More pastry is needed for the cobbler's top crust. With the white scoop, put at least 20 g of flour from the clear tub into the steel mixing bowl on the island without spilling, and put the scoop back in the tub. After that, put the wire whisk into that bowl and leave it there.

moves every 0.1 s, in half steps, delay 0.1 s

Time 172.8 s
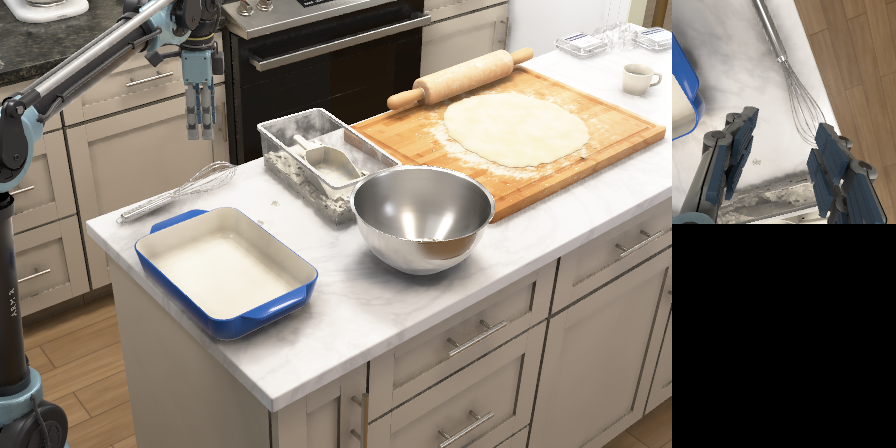C533 R435706658499600500491500600060

R431502460500464500500
R431506460500462500500
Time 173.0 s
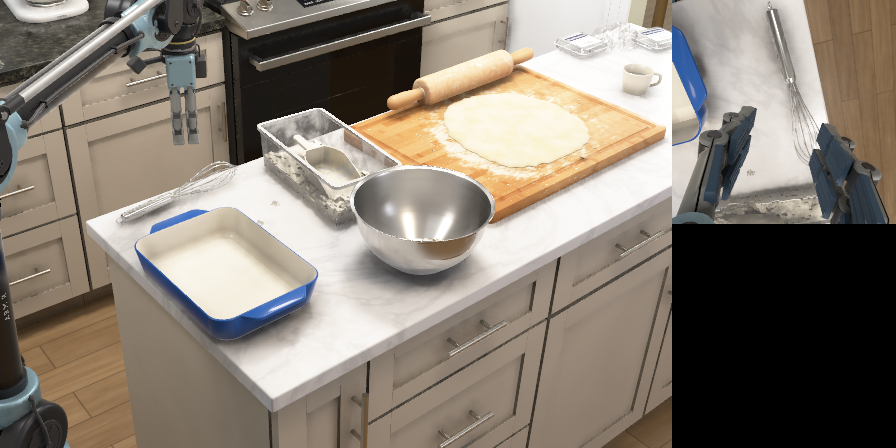C533 R428707653499600500478500598061

R433512460500462500504
R433526460500464500500
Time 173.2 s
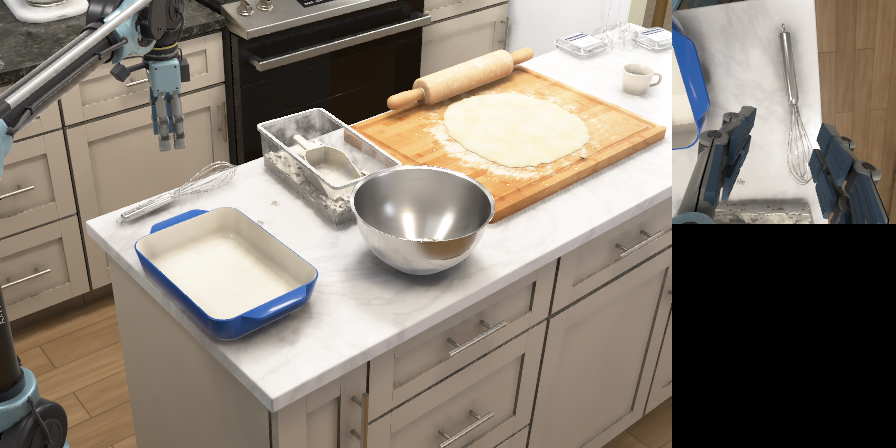C533 R420708649500600500464500593064

R435542462500464500500
R443562468500468500500
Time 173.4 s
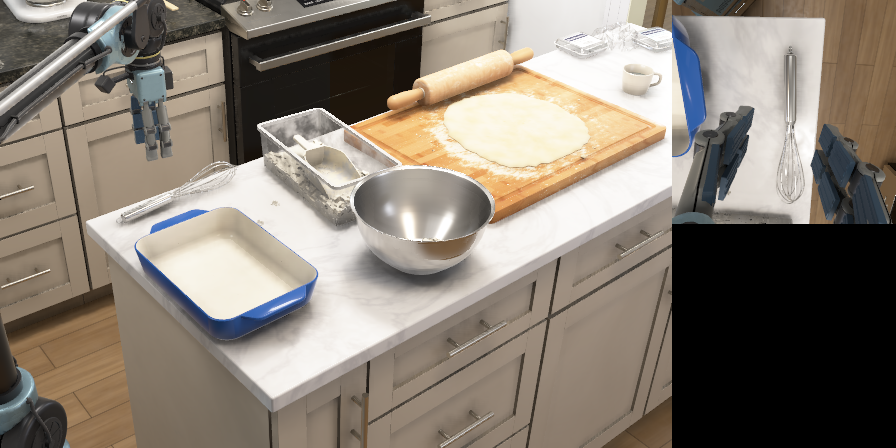C533 R413712645500600500452500588065

R453574473500472502500
R469566481500480502500
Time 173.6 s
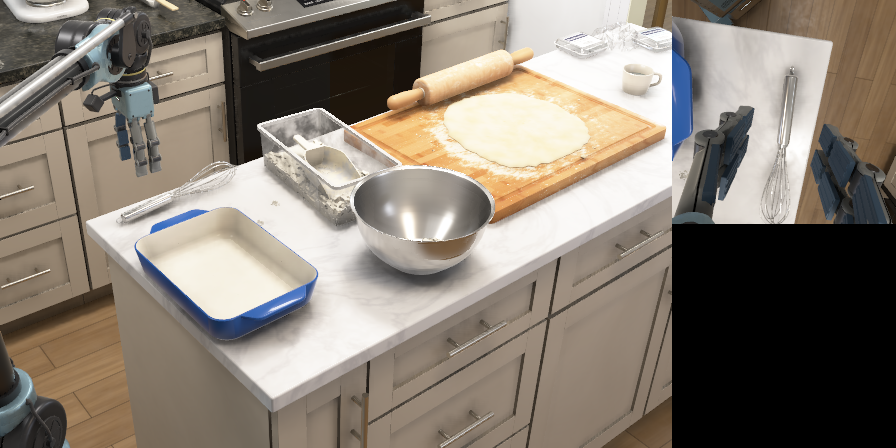C533 R407719642501600500442500581065

R484546489500488502500
R494522496
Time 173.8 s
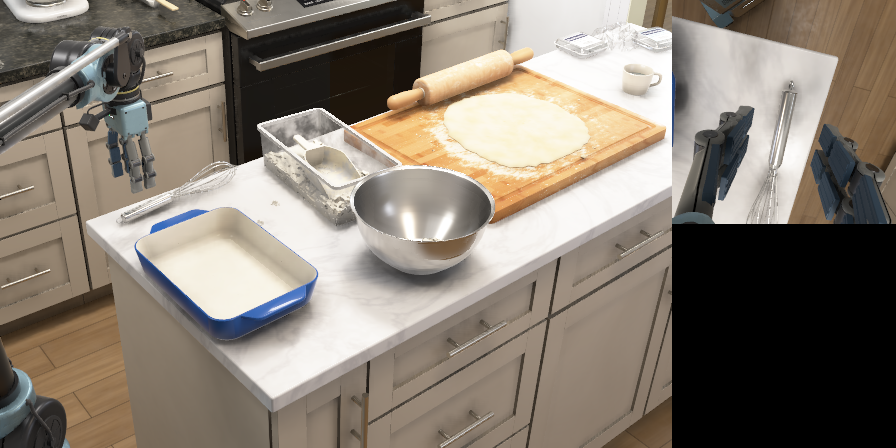C533 R405726640500600500437500577065

R498506498
hold
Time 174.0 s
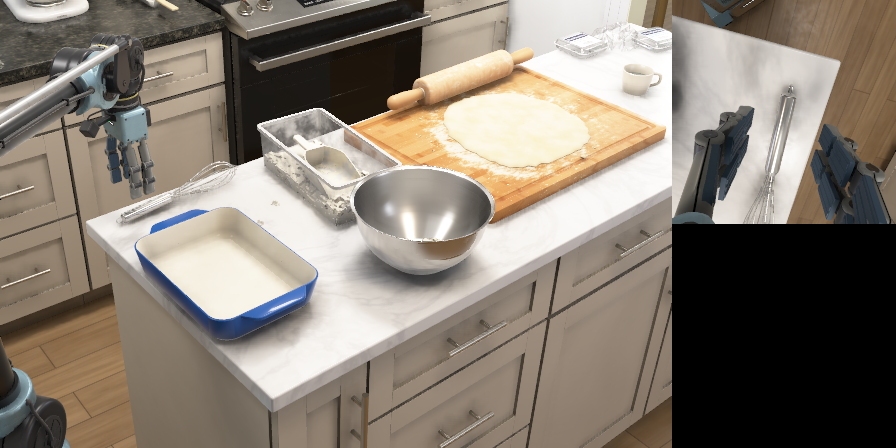C533 R404728640500600500436500577065

hold
R500520498500498500490
R500542496500498500483
